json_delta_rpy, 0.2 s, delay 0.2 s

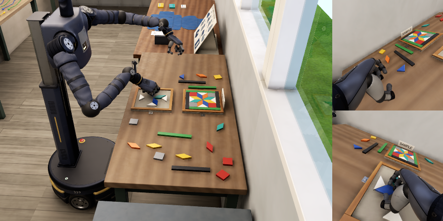R 492 -38 28, 4 34 -94, 100 -1 3, 15, tips 18 26 107, 17 67 108, 6 45 66, -10 42 58, -22 41 53. L 621 302 113, -5 -33 -94, -96 26 -4, 19, tips 17 -23 106, 17 -70 108, 6 -44 74, -10 -40 66, -22 -39 59. Base. Camera 689 -1705 1095, -5 81 -58, 100 6 0

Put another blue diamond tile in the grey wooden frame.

{"right": {"position": {"x": 0.3, "y": 0.0, "z": -5.9}, "rotation": {"roll": 0.0, "pitch": -0.5, "yaw": 0.5}, "grip": 0.00}}
